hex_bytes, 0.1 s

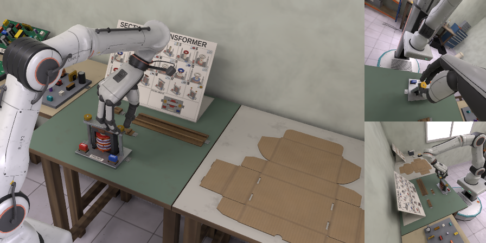R -151 766 1028, 0 100 1, -80 1 -60, 20, tips 20 46 176, 34 86 177, 9 88 179, -14 61 80, -31 59 72. Base. Camera 899, 3 58 81, 100 -5 0

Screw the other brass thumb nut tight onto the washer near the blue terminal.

7FD807800804810584CB08007D37FF80182C8008008318028058058317F97F5813800800800
